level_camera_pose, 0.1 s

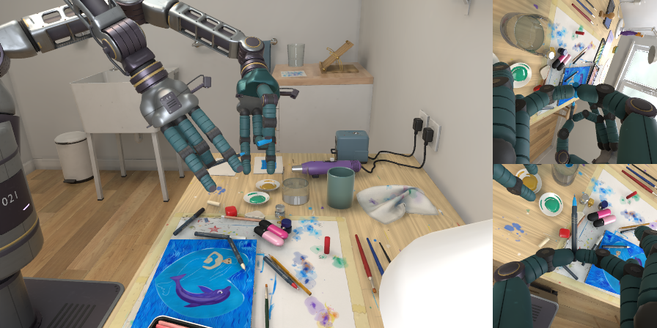R -109 362 872, 48 88 -5, 33 -23 -92, 2, tips 0 -17 207, 37 124 232, 0 13 211, -37 124 232. L 40 330 950, 9 56 -82, 19 -82 -54, 3, tips 0 19 208, 37 -133 230, 0 -13 211, -37 -124 232. Camera 514, -2 38 92, 100 4 0
R473591468548588495533477408002t500500500i500500500m500500500r500500500 L510582488509556418519418446003t500500500i500500500m500500500r500500500

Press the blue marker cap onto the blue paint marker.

R474585470551586502545475414001t500511494m500481489 L508583485510556418519418446000t500492495i500492494m500511494
